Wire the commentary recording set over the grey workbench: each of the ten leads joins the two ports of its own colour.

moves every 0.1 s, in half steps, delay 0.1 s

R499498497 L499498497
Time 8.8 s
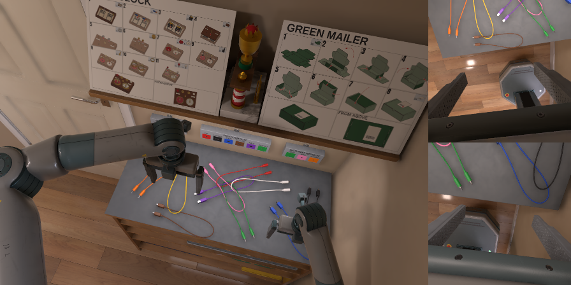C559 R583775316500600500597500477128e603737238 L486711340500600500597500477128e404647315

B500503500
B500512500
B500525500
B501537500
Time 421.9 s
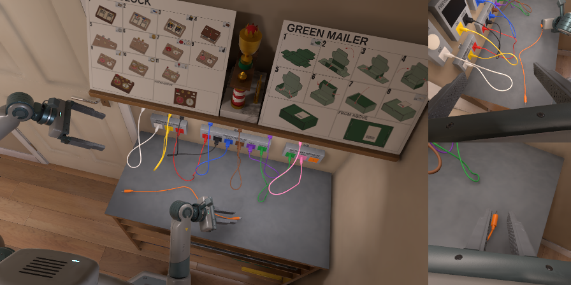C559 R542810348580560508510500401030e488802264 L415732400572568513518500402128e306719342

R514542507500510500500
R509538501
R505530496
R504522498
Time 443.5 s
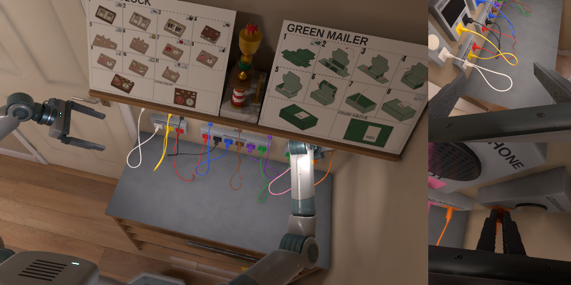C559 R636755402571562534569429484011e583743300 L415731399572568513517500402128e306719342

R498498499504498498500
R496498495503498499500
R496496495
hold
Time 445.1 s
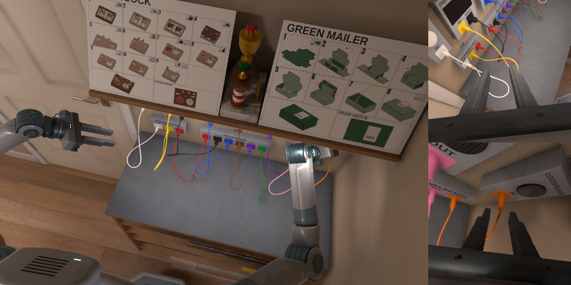C559 R632754391570562537570430484035e588746286 L427736394567567530540501408033e311723346

R460512406508486527500 L615524522503452495500
R454512407511482534500 L613524530503452495500
R450512409512480537500 L611522536503452495500
R448512409513480538500 L606520542503452495500
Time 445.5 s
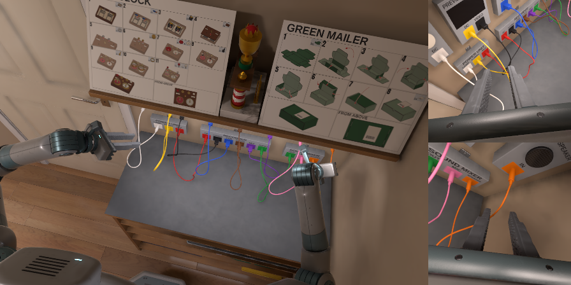C559 R624756375555569546581443487035e594748266 L448740398558565549564502423033e335733360

R444514412513480538500 L602520552504450498500
R441514412513480538500 L597520560504450498500
R441512412513480538500 L590520570504450498500
R439512411513480538500 L581518576504452498500e649512523
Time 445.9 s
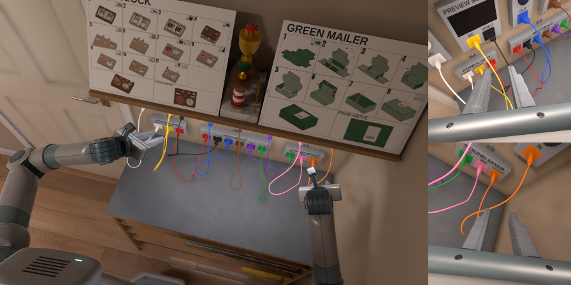C559 R615759360533575557593463494035e595749244 L466744407542563565583501445033e365739369

R439510411513478538500 L569514585504454498500e631500516
R441510412513478538540 L555510587504456498500e616494510
R447506414513480535540 L535508577504466498500e588492506
R453506420509482533540 L519506558503474499500
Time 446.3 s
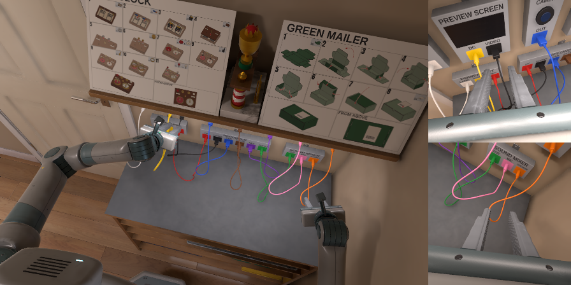C559 R605761345508574566599485504062e588757228 L479746421524561575595500469033e386739371

R461502436509486526515 L504502534
R474500453507490519500
R485498473
hold
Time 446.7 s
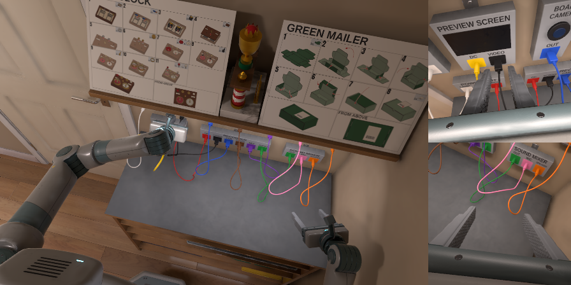C559 R599762335492571570599499512090e582763221 L481747427518560578597500477033e390738371

hold
hold
L498498499
hold
hold
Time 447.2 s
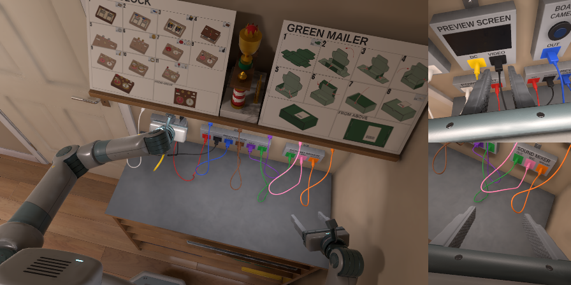C559 R599761334491571570599500512090e582763221 L481747427518560578597501477033e390738371

R496498499 L496496499
R494498501 L493496500
hold
hold
hold
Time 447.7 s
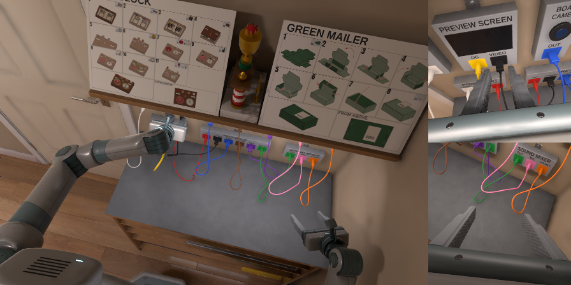C559 R599762334492571570599500512090e582763221 L480747428518560578597501477033e389738371

L501508510504500498500
L503518524507500497500
L507526533507500497500
L507524536507500497500
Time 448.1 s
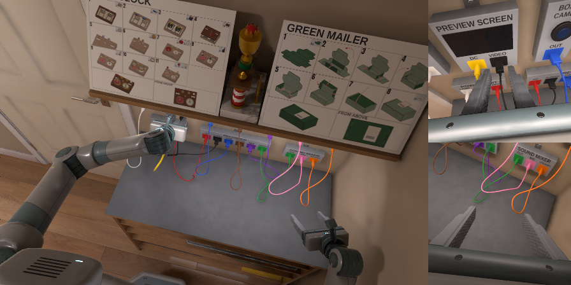C559 R599762334491571570599500512090e582763221 L481750431518558579597500477033e389740371

L507520533
L505518528
L503514521
L500510514
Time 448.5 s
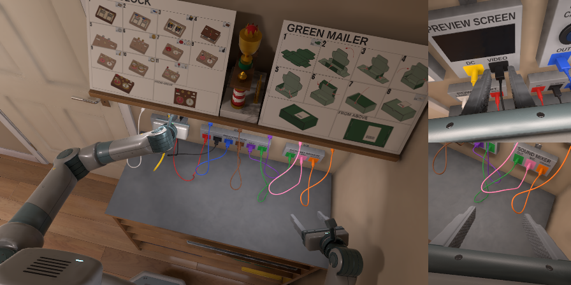C559 R599762334492571570599500512090e582763221 L483753437519557580597500477033e390741370

L499504509
hold
L498498499
hold
